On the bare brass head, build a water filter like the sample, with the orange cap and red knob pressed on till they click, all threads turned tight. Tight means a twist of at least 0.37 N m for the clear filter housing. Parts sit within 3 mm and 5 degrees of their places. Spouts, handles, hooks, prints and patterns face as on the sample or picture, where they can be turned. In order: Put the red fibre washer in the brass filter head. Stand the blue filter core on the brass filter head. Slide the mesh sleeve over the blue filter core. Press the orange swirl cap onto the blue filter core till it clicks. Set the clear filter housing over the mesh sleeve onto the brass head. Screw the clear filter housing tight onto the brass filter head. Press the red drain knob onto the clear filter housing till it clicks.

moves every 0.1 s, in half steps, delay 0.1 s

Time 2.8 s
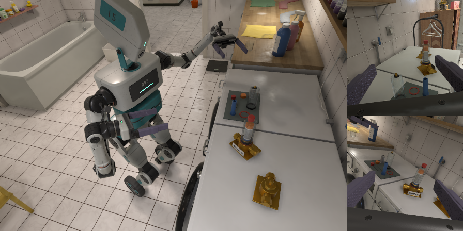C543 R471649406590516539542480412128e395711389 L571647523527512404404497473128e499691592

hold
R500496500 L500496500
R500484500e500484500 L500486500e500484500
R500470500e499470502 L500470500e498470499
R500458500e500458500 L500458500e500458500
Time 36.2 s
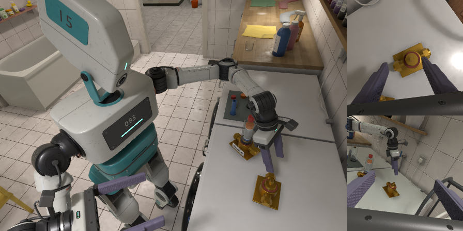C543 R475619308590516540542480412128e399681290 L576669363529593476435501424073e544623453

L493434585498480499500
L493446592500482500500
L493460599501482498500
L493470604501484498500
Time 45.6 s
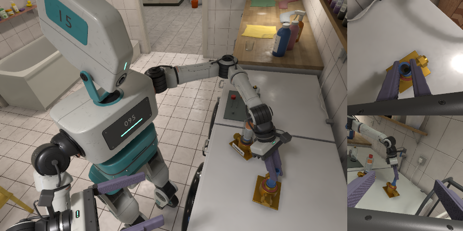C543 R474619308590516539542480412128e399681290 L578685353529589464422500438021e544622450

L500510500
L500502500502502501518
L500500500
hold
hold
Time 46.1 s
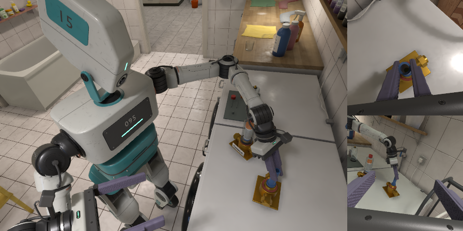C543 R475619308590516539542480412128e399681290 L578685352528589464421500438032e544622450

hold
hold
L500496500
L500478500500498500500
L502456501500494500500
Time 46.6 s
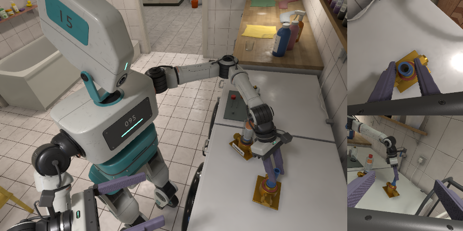C543 R475619308590517539542480412128e399681290 L578684353528589465421500438039e544621450

L501430506498490499500
L501414513498488499512
L508412534498486499500
L511422558501484498500e489468538
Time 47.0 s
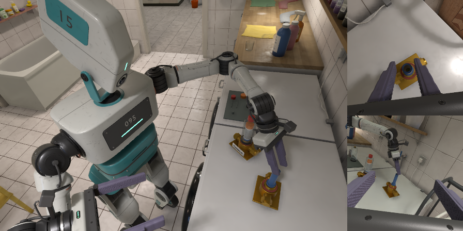C543 R475619308590516540542480412128e399681290 L578668355531589466426500432039e544616452

L516442583501484498500
L516464598500486500500
L518486606500486500500
L519498607500488500500
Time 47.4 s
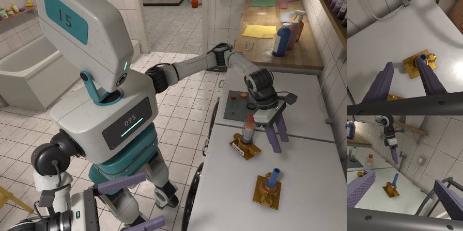C543 R475619308590516540542480412128e399681291 L582657373536588469435500424051e538614468

L519504607500488500500
L518508606501488498500
L518510606501488498500
L519510607500488500500
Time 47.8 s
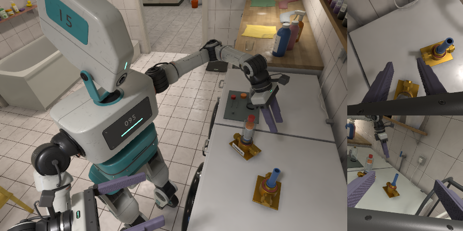C543 R475619308590516540542480412128e399681291 L585658397540588473442501419051e529618484

L518510609500488500500
L516510608500488500500
L518508606501488498500
L519508607499488497500
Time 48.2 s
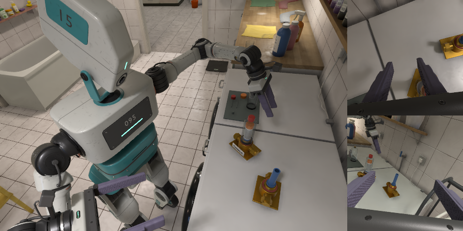C543 R475619308590516540542480412128e399681291 L589660421542587476449500414051e517622497

L519508607499488497500e447516536
L516508608500488500500e454518529
L518508606500488500500e453518526
L519508607501488498500e458514522
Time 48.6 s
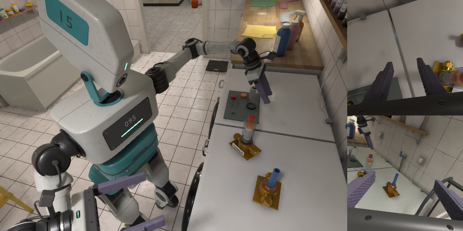C543 R475619308590517540542480412128e399681290 L593662444545587479457500410051e506625504

L518508609501488498500e463508519
L516510608500488500500e468508515
L518508606500488500500e473510511
L518510606501488498500e477510509
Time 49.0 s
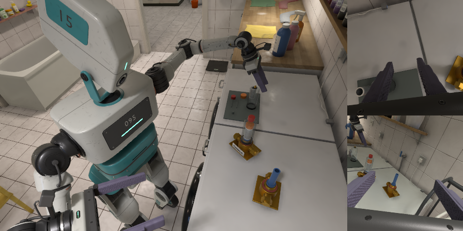C543 R475619308590516540542480412128e399681291 L597664468547586483465500406051e498627507

L518512606501488498500
L518518606499488497500
L517528603499486497500
L516542598501484498500
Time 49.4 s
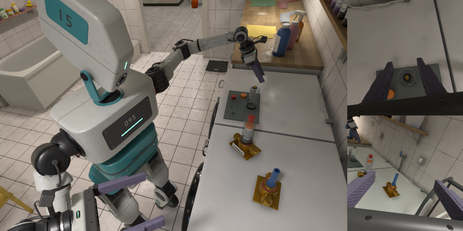C543 R475619308590516540542480412128e398681291 L601667491550586486473500404051e495628509

L514562582501484498500e492510502
L511578566499484497500e492514502
L508586542499484497500e492512502
L503584521500486500500e493512500
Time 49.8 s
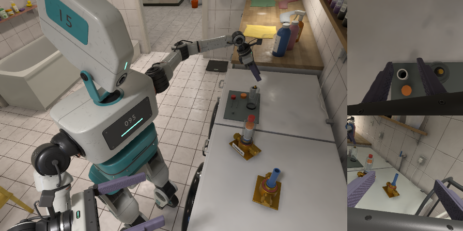C543 R475619308590517540542480412128e399681291 L604681507552585492485500401051e494630509

L501566506500492500500e496508499
L500546500501494498500
L500524500
L500506500500500500500
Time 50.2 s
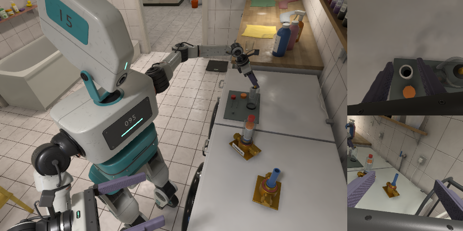C543 R475619308590517540542480412128e399681291 L604695509553585496491500400051e493631509

hold
hold
L500518500500500500494
L500536500
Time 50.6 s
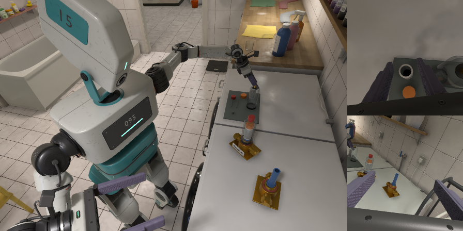C543 R475619308590517539542480412128e399681291 L604695509553585495491500400051e494631509

L499546502
L499546502
L500536500
L500524500
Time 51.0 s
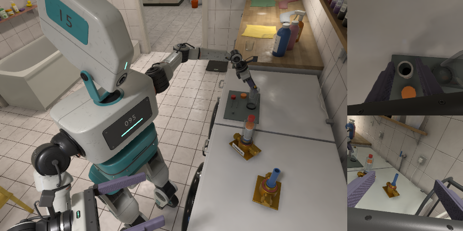C543 R475619308590517540542480412128e399681291 L604705509553585495491500400045e495631508

L500512500
L500504500
hold
L501500498500500500481
